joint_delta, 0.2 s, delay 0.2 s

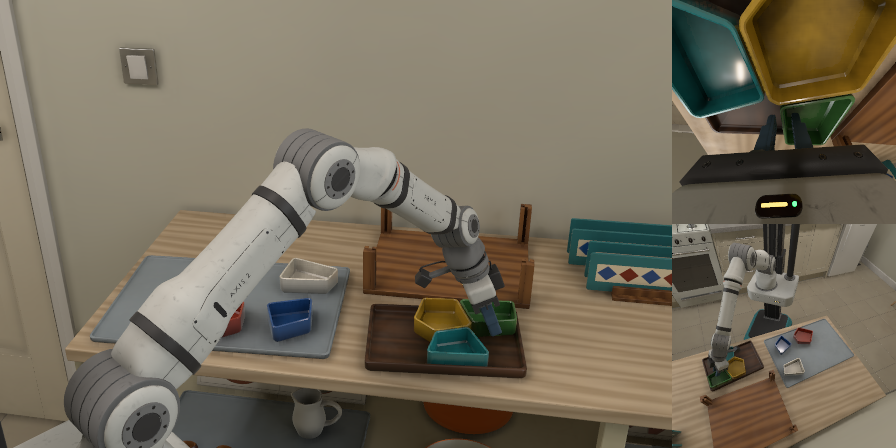R joints 0 51 78 -22 36 55, 772 -54 37, 29 -23 -93, 62 78 0, 22. Torso joints 435. Camera -283 -778 888, 60 66 -46, 73 -68 -1

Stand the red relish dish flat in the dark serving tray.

R468418569505513495500
